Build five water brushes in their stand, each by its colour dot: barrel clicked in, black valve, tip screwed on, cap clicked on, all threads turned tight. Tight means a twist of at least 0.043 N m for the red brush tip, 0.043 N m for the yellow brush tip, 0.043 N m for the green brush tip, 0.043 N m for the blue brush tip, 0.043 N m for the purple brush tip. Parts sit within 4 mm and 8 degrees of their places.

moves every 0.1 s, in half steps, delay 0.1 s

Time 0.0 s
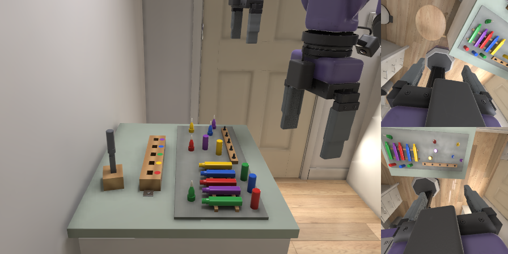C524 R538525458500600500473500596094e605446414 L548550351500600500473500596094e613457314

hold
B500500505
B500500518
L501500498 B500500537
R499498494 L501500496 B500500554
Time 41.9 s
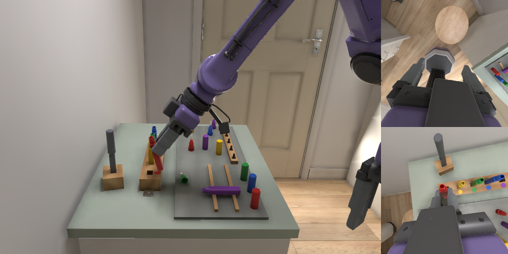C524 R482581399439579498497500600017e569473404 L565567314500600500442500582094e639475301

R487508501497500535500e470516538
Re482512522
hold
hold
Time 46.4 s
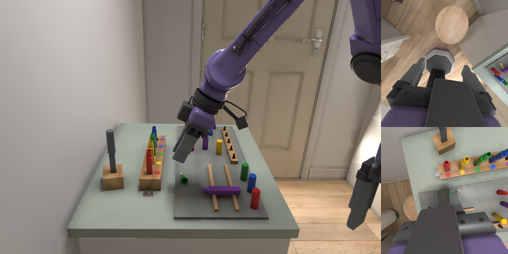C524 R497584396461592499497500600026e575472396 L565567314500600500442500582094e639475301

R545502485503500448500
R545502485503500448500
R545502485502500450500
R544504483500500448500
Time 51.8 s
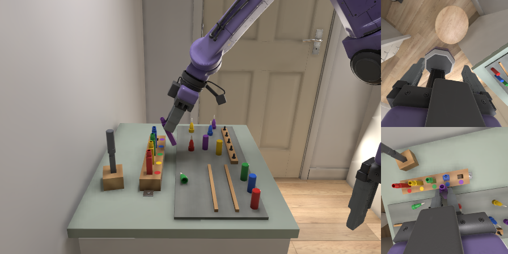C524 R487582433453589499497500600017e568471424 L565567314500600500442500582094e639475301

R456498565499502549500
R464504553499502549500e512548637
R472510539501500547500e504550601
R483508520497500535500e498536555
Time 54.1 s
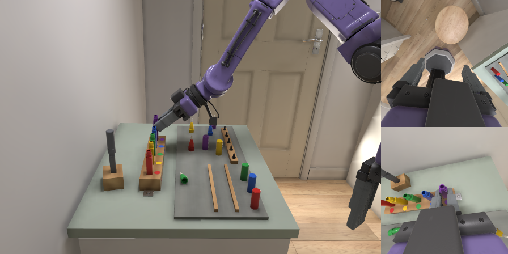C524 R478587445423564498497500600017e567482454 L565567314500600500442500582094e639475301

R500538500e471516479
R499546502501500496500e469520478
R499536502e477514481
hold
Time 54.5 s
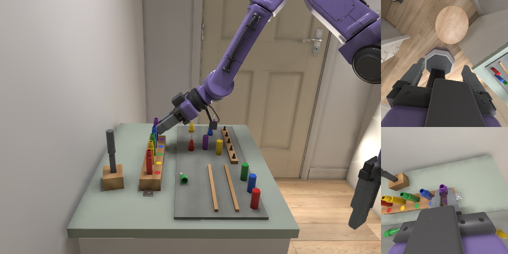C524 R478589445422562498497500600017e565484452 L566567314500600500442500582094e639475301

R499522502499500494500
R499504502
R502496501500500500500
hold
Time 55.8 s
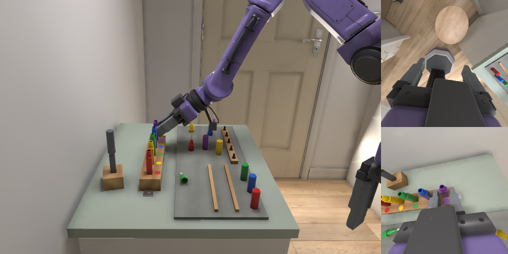C524 R478590446423563498497500600026e564483450 L565567314500600500442500582094e639475301

R513492499e508488496
R533472499498500499500e524464480
R559460493500496490500e540442465
R583462481501494474500e554432462
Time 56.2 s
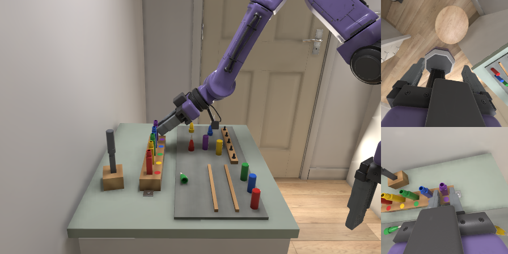C524 R480589446423564498497500600026e565482450 L565567314500600500442500582094e639475301

R581476477503492468500e550442465
R554490482e528462458
R526498494501498486500e502480445
Re485490432
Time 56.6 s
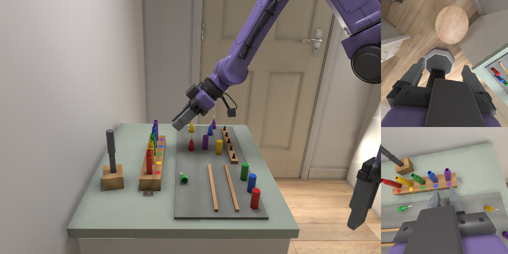C524 R492584443432574496494500600026e573472443 L565567314500600500442500582094e639475301

R500502500500500497500e478496420
Re473502407
R501500498e472510391
R512500494499498494490e479512389
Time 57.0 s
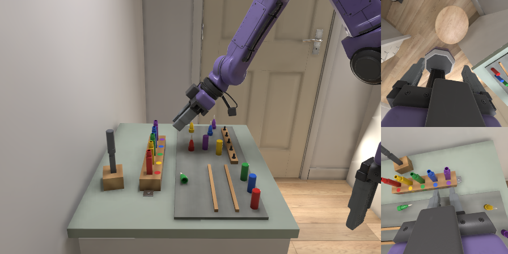C524 R492584443434575496493500600026e570471431 L565567314500600500442500582094e639475301

R543502482500494480500e506494426
R575504468503492465500e535476466
R597504461505490455500e548468471
R605504460508488451500e542480434
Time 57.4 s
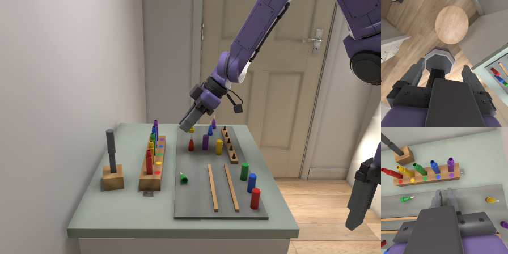C524 R499585439443582494490501600016e569471418 L565568314500600500442500582094e639475301

R608506459509488450500
R608512457509488447500
R608514457509488447500
R602516460509488447500e520530396
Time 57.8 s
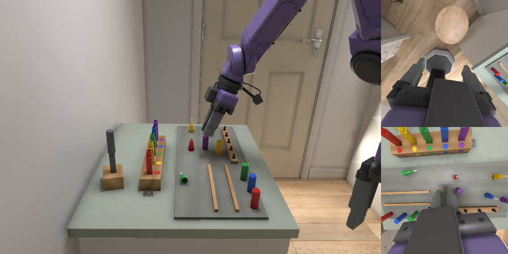C524 R516586432467594495484500599016e575469404 L565567314500600500442500582094e639475301

R591514467510488448500e512534415
R570514474509490453500e503534434
R542508483509492467500e499526457
Re498516479
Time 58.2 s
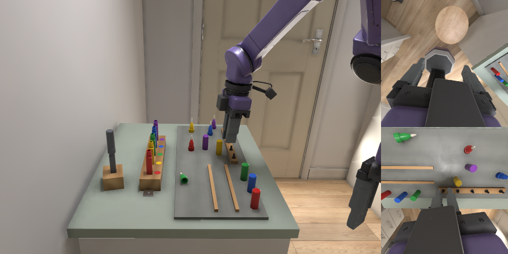C524 R530588427495600499478500597016e578474389 L565567314500600500442500582094e639475301

R507502497
hold
R502500501498500499500
hold
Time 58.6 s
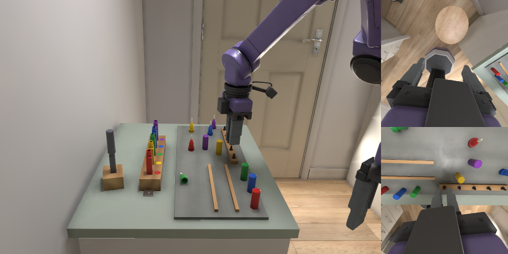C524 R532588427500600501476499597016e578476386 L565567314500600500442500582094e639475301

hold
R498522496
R498544496
R500558497
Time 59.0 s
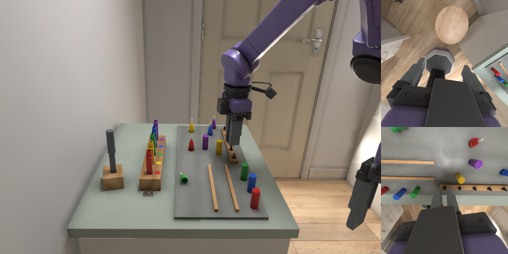C524 R532590426500600500476500597016e577476386 L565567314500600500442500582094e639475301

R498554499
R500542500
R500530500
Re487502511
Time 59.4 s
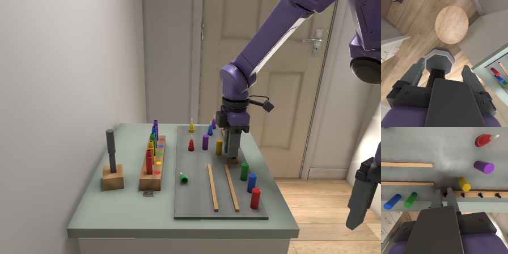C524 R532598426500600500476500597016e571480387 L565567314500600500442500582094e639475301

hold
R500502500
R500500500500500500484
hold
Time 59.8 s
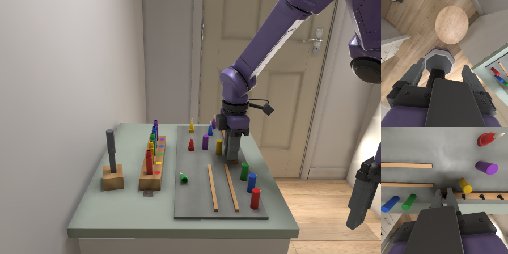C524 R532600426500600500476500597016e570480389 L565567314500600500442500582094e639475301

hold
hold
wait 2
R498470499
R491438499500498500500
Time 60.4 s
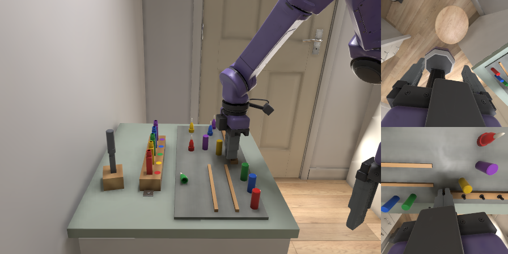C524 R532600426500600500476500597005e570480389 L565567314500600500442500582094e639475301

R468406497500494500500
R443392494500490500500e540478489
R413396491500488500500
R391406491500488500500
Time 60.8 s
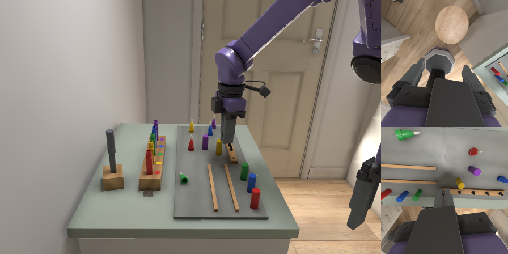C524 R526586425500600500473500596005e576477386 L565567314500600500442500582094e639475301

R375420489500488500500
R368432489500490500500e449538505
R361446488500490500500e434562497
R358460489499490502500e421584493
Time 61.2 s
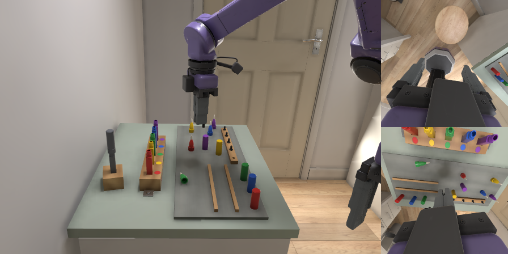C524 R506572424500600500467500594005e573479387 L565567314500600500442500582094e639475301

R354482487500488503500e413602501
R360506486500488503500e412612513
R386536487499486502500e425602522
R421556490499488502500
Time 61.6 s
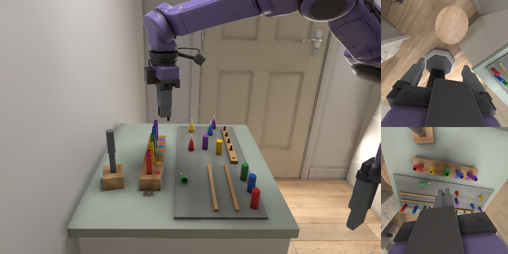C524 R483569422501600500461500592005e559493387 L565567314500600500442500582094e639475301

R459550495
R481532499
hold
R500502500
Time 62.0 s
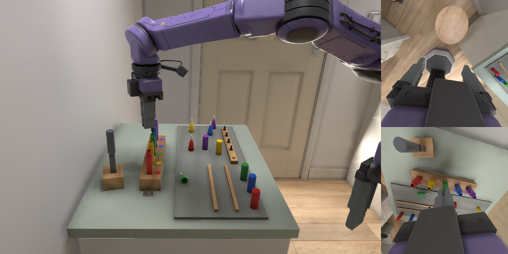C524 R476576421500600500457500590005e552504390 L565567314500600500442500582094e639475301

hold
hold
R500506500500498500500
R502510501
R502516501
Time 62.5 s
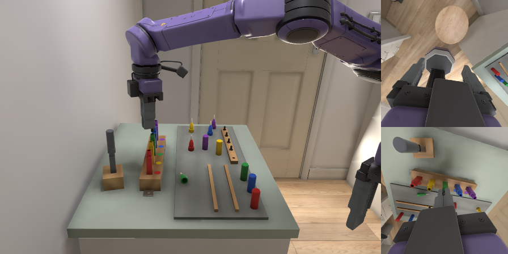C524 R476577421500600500457500590005e552504390 L565567314500600500442500582094e639475301

R502518501
R500520500
R500520500
R500514500
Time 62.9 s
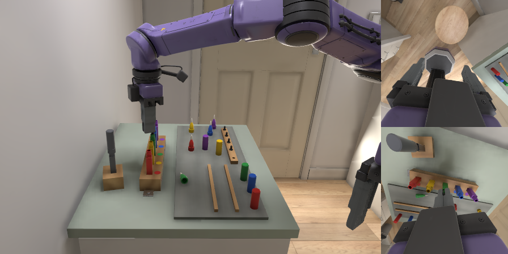C524 R476580421500600500456500590005e551506390 L565567314500600500442500582094e639475301

hold
hold
R500502500500500500511
hold
hold
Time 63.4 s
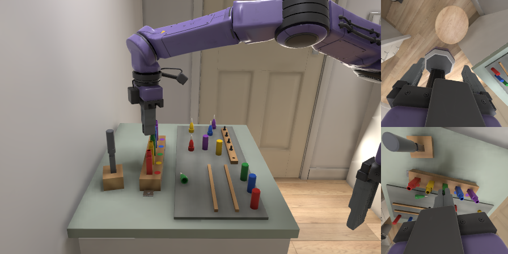C524 R476581421500600500456500590009e551506390 L565567314500600500442500582094e639475301

hold
R503496500
R506478499
R514456498500500500510
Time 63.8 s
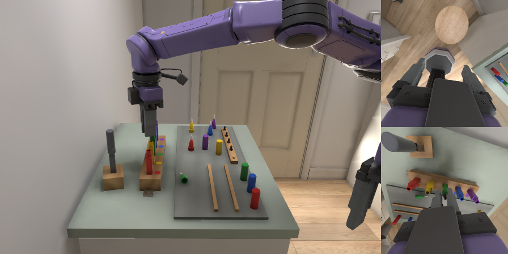C524 R476581421500600500456500590016e551506390 L565567314500600500442500582094e639475301

R535434493
R560424489
R582420482
R593422480e578430453
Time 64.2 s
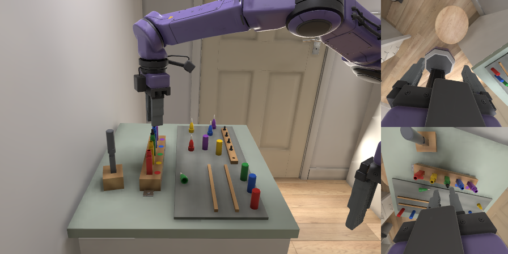C524 R480573421500600500456500590026e555501387 L565567314500600500442500582094e639475301

R597424481
R597432481
R588442484
R574456486
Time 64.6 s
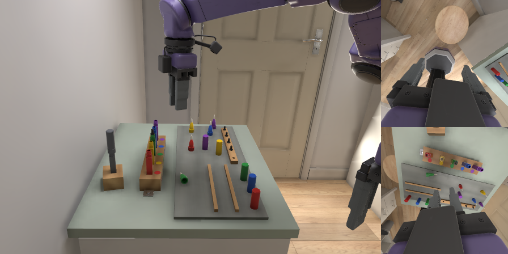C524 R497560417499600500456500590026e568490379 L565567314500600500442500582094e639475301

R549472491
hold
hold
hold
